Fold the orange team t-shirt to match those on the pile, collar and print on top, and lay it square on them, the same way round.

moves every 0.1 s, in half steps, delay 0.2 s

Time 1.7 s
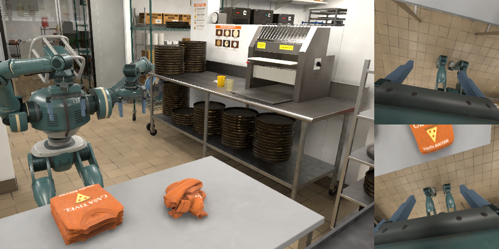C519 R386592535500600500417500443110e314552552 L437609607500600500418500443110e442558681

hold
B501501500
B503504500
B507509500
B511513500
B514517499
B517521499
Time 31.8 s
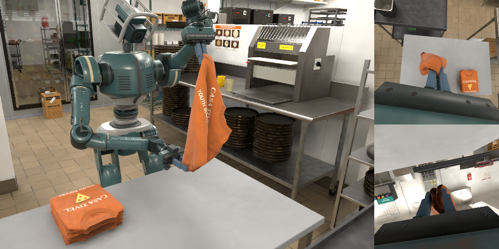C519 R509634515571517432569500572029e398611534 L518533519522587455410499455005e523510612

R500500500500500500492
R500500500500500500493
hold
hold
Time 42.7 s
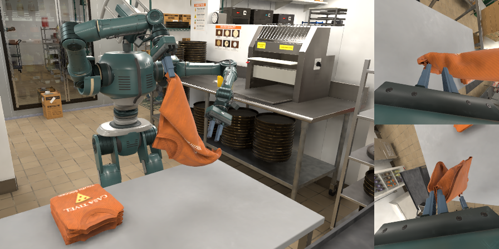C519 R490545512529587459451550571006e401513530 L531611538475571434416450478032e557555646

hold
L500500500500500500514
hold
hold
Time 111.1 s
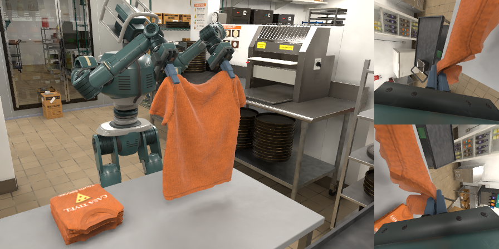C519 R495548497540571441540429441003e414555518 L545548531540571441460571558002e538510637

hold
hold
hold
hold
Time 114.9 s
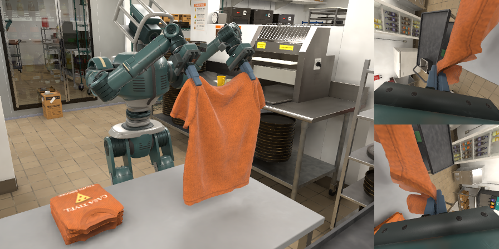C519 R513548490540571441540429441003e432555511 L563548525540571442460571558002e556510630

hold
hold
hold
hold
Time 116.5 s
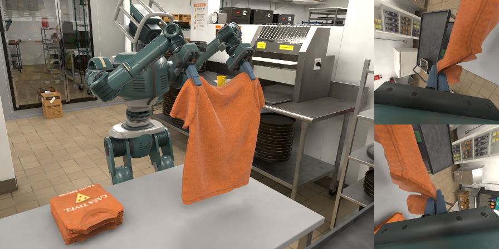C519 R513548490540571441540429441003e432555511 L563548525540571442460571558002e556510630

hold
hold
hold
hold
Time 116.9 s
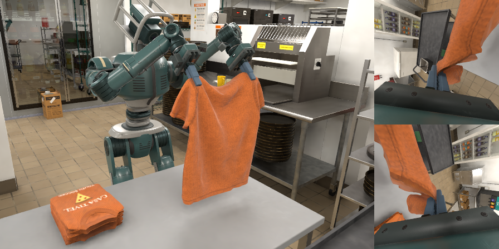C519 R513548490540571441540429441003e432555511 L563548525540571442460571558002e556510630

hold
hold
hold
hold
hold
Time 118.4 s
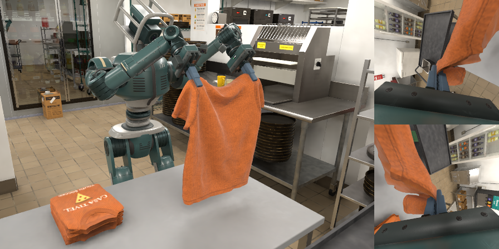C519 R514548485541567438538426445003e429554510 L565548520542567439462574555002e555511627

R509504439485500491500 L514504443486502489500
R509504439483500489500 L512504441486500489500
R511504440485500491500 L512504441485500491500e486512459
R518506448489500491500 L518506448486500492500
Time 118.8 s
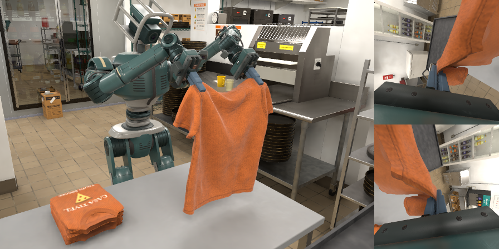C519 R516549471546557432532418453003e426557509 L567549507546557432468582547002e554513618

R526506457490500493500 L524508456490500493500e500528467
R529510459489500494500 L531510460492500494500e508538471
R529510459491500495500 L531510460492500494500
R527510458492500494500 L529508459492500494500
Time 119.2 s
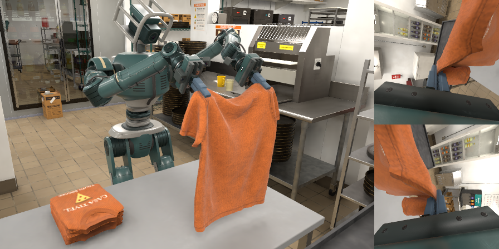C519 R519550460549548427527412460003e426559509 L571550495550548428473588540002e552517609

R528506461492500494500 L527508458492500494500
R526508460492500494500 L529510459491500495500
R525510464491498495500 L525510464491500495500
R509518485497500498500 L511516486497500498500
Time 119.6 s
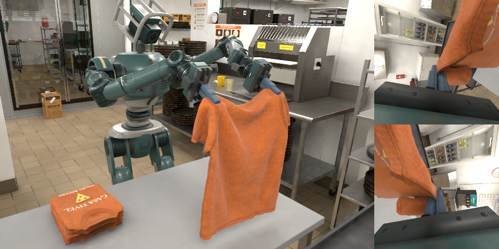C519 R525553451551542425523409465003e431560511 L578552486551542425477591535002e551525602

R495524509502500501500 L494524508502500501500
R487526520505500504500 L487528520503500502500
R486528522505500504500 L486528522505500504500
R485530519506500502500 L487528520505500504500
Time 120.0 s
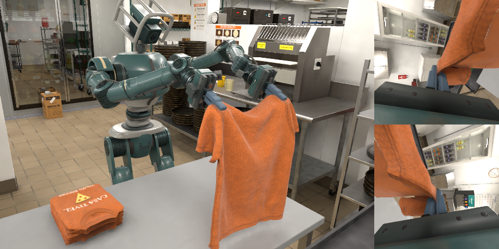C519 R528556447552539424522408468003e433562512 L580556483552539424478592532002e551528599

R484532521505500504500 L486530522506500505500e506492512
R480536530508500506500 L478536531509500505500
R474544540511500509500 L472542539511500506500
R470548545514500508500 L470548545511500509500
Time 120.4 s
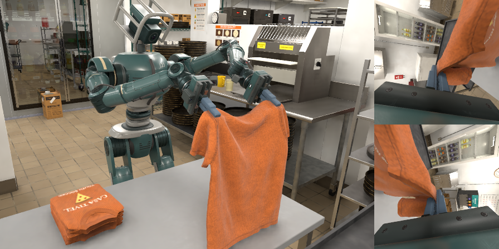C519 R525563452551543426524410464003e429566510 L577563487551544426475590536002e553528602

R470550545514500508500e469518494 L469550544513500510500
R469548544514500508500 L469548544514500508500
R467550546513500510500 L467548546514500508500
R470548545511500509500 L469548547513500510500
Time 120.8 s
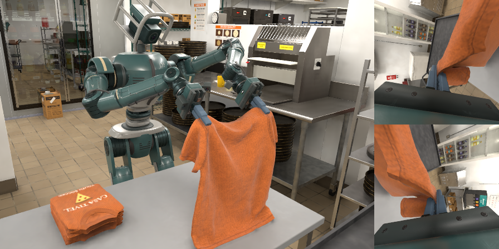C519 R519572461548552430529415457003e423570509 L571572496548552429470585543002e556527607

R470548545513500510500 L470548545513500510500e506496515
R470548545514500508500 L470548545514500508500
R467550546514500508500 L467548546514500508500e515512514
R469548544513500510500 L469548547513500510500e522526514
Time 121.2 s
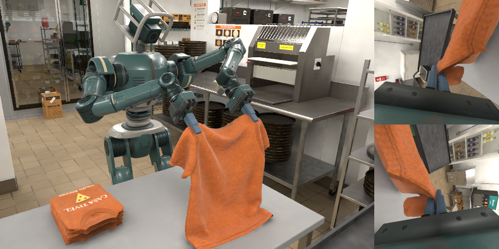C519 R512583470545561435535421450003e417575509 L565583506544561435465579550002e559527611

R470548545513500510500 L470550545513500510500
R469550547511500509500 L470550545511500509500
R469550547511500506500 L467550546511500506500
R469552547511500506500 L466552547511500506500
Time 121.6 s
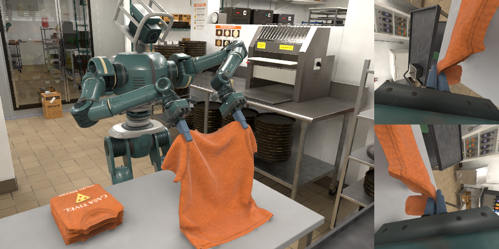C519 R506593480540570441539428443003e412580509 L558593516540570441461572558002e562530614

R469552547511500509500 L466552547510500507500
R469552547511500509500 L466552547510500507500
R469552547510500507500 L469550547511500506500
R468552548510500507500 L469552547512500507500e503510500
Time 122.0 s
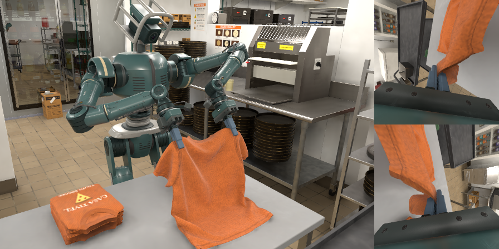C519 R499604490537576446543435438003e407585510 L551604526537576446457565563002e564533615

R466552547510500507500 L469554547511500509500e502514497
R467550546511500506500 L467550546510500507500e504516498
R469550547511500506500 L468550548510500507500
R469552547511500509500 L468552548511500509500e512542501
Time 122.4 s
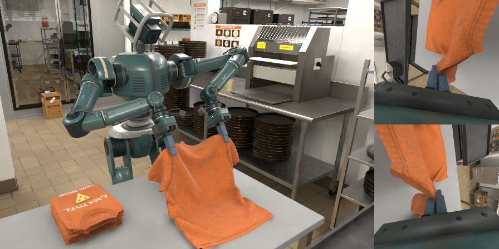C519 R492615500533581452546441433003e402590512 L544615536533581452454558567002e565536616

R469552547510500507500 L467550546511500506500e513546500
R470548545508500506500 L470548545509500505500
R471544541508500506500 L471542541506500505500
R472542539508500506500 L472542539506500505500
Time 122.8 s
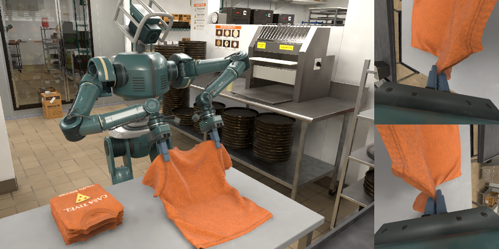C519 R485626510529586458549449429003e398595515 L537626546529586458451551571002e567543616

R474542540508500503500 L472542539506500505500
R474540540508500503500 L473542542506500505500
R472540539506500505500 L473542542506500505500
R472540539506500505500 L472540539506500505500e503540500
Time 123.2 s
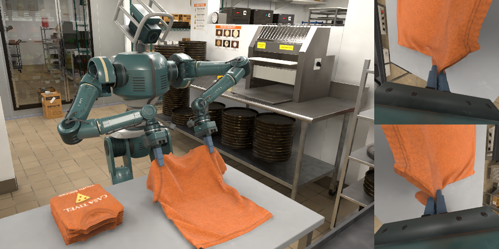C519 R479635519526589462550454427003e394600518 L531635554526589462450546573002e568549615

R473542542506500505500 L471542541508500506500e503546502
R473542542506500505500e490512510 L474542540508500503500e502544501
R472540539506500505500e485514513 L474540540506500505500e498536496
R475534536508500503500 L473532538506500505500
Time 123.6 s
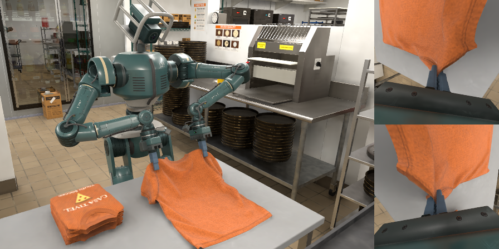C519 R473644527523591466552459425003e390603521 L525644563523591467448540575002e569557615

R476526534508500503500 L474526533506500505500
R478522531506500505500 L477524533505500504500
R480522530505500504500 L480522530505500504500e498530503
R488514519503500502500 L488512519e499520504
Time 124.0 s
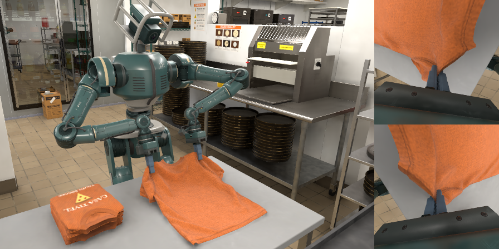C519 R468651535521593471553464423003e387606524 L520651571520594471447535577002e568564614

L497504508e501510506
hold
hold
hold
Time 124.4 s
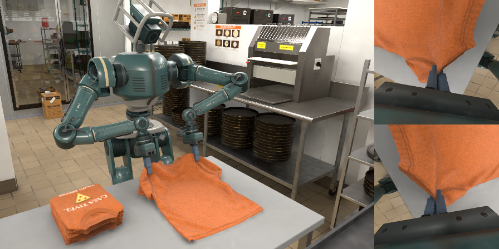C519 R465655539519594473553467422003e385608525 L517654575519594473446533578002e568568615

hold
R490508513502500501500 L490510513503500502500
R483518525503500502500 L483518525
R487514520503500502500 L487512520
L495504506502500501500
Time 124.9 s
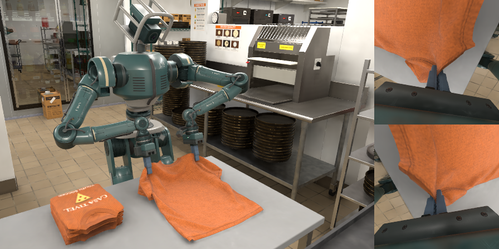C519 R464655540518595473553468422003e385608526 L516655576518595473446532578002e568569615

R499500502
hold
hold
hold
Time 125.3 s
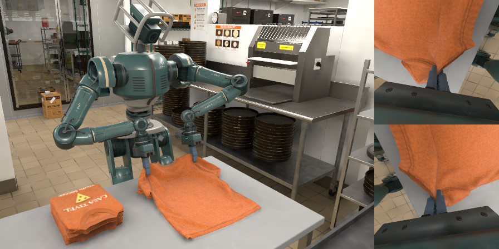C519 R463657543517595474554469422003e384609527 L515657578517595474446531578002e568571615

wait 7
R490508513503500502500 L491506515504500501500
R482514527506500505500 L481514528508500503500
R476518534508500506500 L476518534508500506500e498528509
R479518534509500505500 L477518533508500506500e501536518
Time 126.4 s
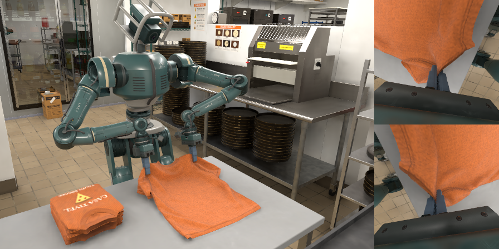C519 R462657544517595475554470421003e384609527 L514657579517595475446530579002e568571615

R482520527509500505500 L482520527508500506500e499530514
R484522523508500506500 L486522522508500506500
R487524520508500506500 L487524520508500506500
R488522519508500506500 L487522520508500506500
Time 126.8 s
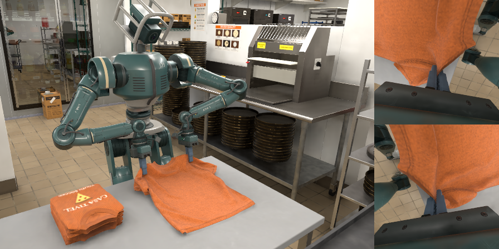C519 R458661550513597481555477420003e382611529 L509661586513597481445523580002e567577617

R491514511 L491514511
hold
hold
hold
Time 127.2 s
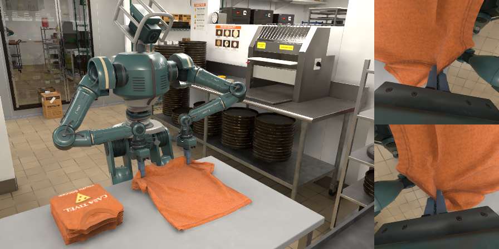C519 R455666554509598485556483419003e381612531 L507665590510598485444517581002e567580618

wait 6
R500500500500500500510 L500500500500500500510
R500500500500500500507 L500500500500500500507
hold
hold
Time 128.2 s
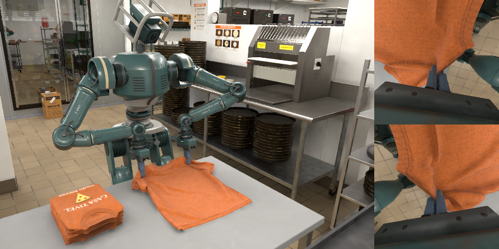C519 R455666554510598485556482419005e381612531 L507666590510598485444518581008e567580617

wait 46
R500500500500500500508 L500500500500500500508
hold
hold
hold
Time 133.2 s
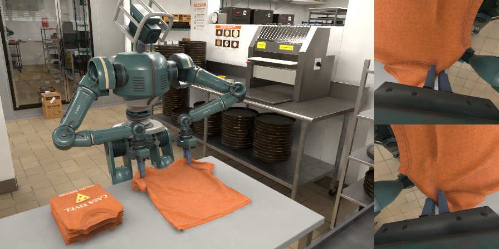C519 R455666554510598485556482419013e381612531 L507666590510598485444517581011e567580617

R500500500500500500509 L500500500500500500509
hold
R500498500 L500498500
R498482503 L499482502
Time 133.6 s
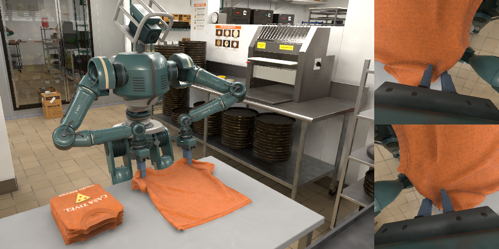C519 R455666554510598485556482419026e381612531 L507666590510598485444517581026e567580617

R496462505 L496462505
R496452505 L495450506
R498450503500500500506e503502500 L499450504501500498506
R498452486502498501500 L516450492
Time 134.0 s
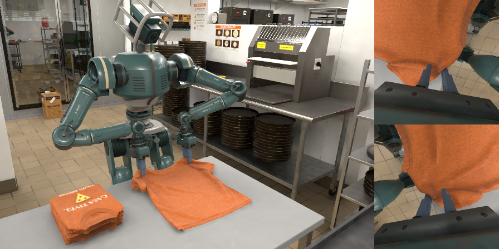C519 R455662554510598485556482419026e381612530 L507662590510598485444517581026e567578618

R495454464503494502507 L536448480502500501508
R495456451503492502500 L544448473
R496456449502492504506 L545448471502500501506
R496456449502492504500 L546448473e513446533
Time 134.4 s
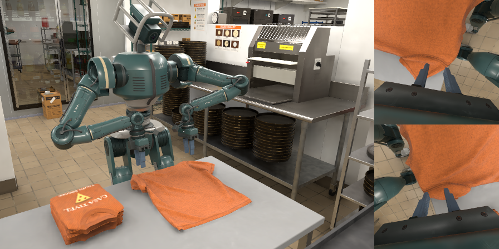C519 R454651551509599487557484420038e381609528 L510651589510599486444517581037e570570621

R496456449502492504505e495478486 L546448473502500501505e512448534
R496456449503492502500e491464478 L546448473e509456535
R496456449503492502506e491458475 L546448473502500501506
R496456449502494504500e494460478 L546448473
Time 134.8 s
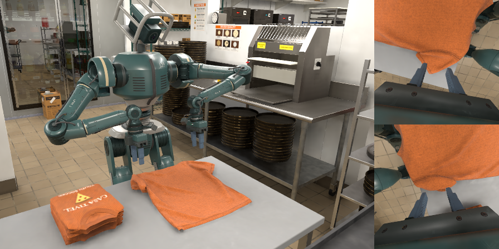C519 R453642540508599489562487423049e379602524 L520639583509599487444516581048e574559628

R496458449502494504506 L545448471500500500505
R496458449503492502500 L546450473
R497458452503492502500 L544452473503500500500
R498472470 L528468484
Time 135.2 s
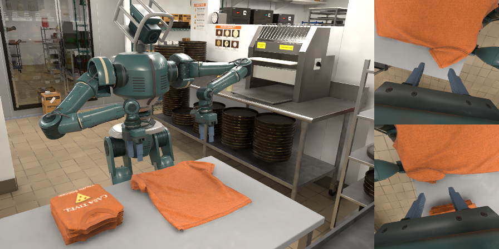C519 R452632530506599491567490426061e377594519 L529628577508599488444515582059e575551636

R499490489 L509488495500500500500
hold
R500500500
hold
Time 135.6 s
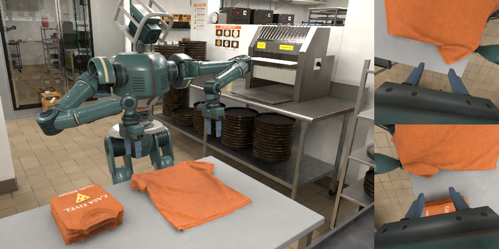C519 R452626523505600493570492429061e377590517 L535621574508599489444514582059e575548638

L500500500
B501498500
B505493500
B512486500
R500502497 B518478500
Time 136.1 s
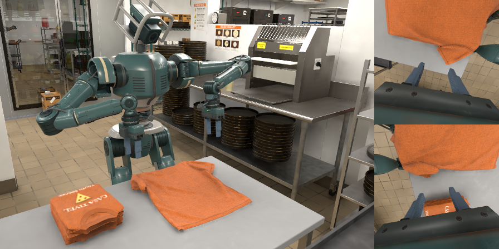C519 R452626523505600493569491429061e376590517 L535621574508599488444514582059e574548638

B523472500
B526469500
B526468500
B525469500
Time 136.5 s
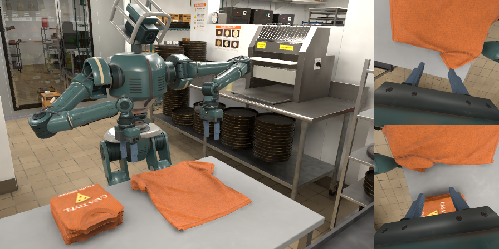C519 R449626512505600493569491429061e373590507 L532621563508599488444514582059e571548628

B521474501
B516480501
B510488500
B500500500
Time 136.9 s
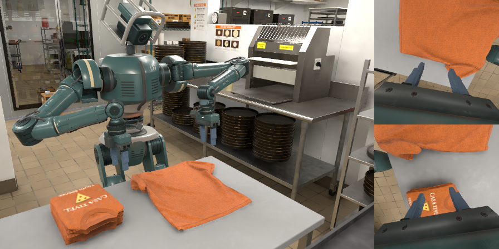C519 R444626496505600493569491429061e369590490 L527621547508599489444514582059e566548612

hold
hold
hold
hold
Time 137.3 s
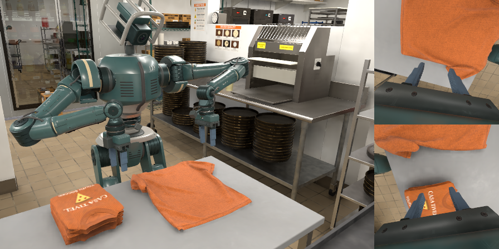C519 R443626495505600493570491429061e368590489 L527621546508599488444514582059e566548610

L500500500
hold
hold
R500500500
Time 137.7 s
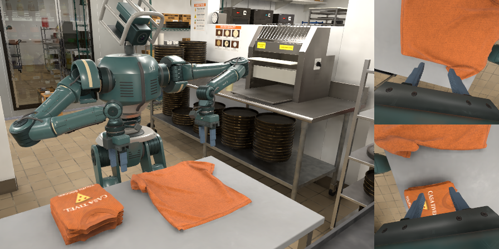C519 R443626495505600493570491429061e368590489 L527621546508599488444514582059e566548610

hold
R500500500
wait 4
R519502485497486500497 L478504496500486503500
R538504467494472501500 L456506491502472504497
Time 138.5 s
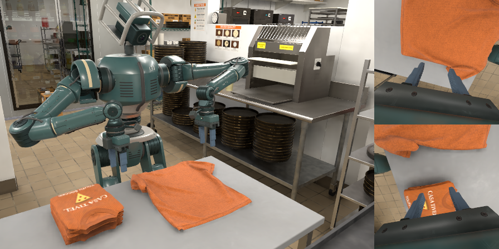C519 R443626495505600493570491429061e368590489 L527621545508599488444514582059e566548610

R547506458493466502500 L446508488502466504500
R546508460492464501500 L446508488501464506500
R547506463492464501500 L446508491501464506500
R545506461492466501496 L446508491501466506497
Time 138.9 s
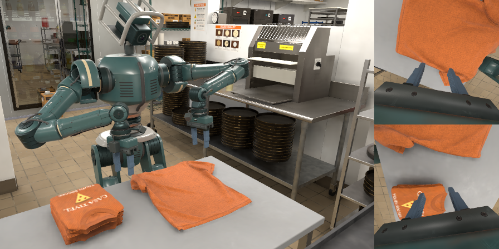C519 R451627488506599490582490444058e374591487 L518622543508599491429512569056e564549602

R546506460492466501500 L446508491501466506500
R546506460492464501500 L447508490501464506500e479502449
R547504463492464501500 L447508490501464506500e478502450
R547504463493466500497 L445508490502466507497e475506448
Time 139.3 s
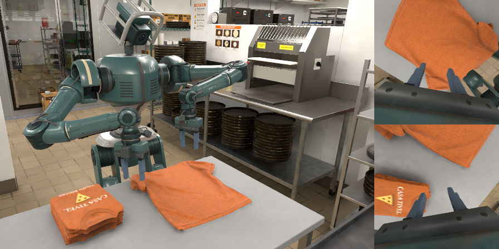C519 R461629480508599486594488468054e382590485 L506624542506600493413509548053e561550591

R546504460493466500500 L445508490502466507500
R545508464493466502500 L446510488502464504500
R500498500500500500500 L499498502500500500500
hold
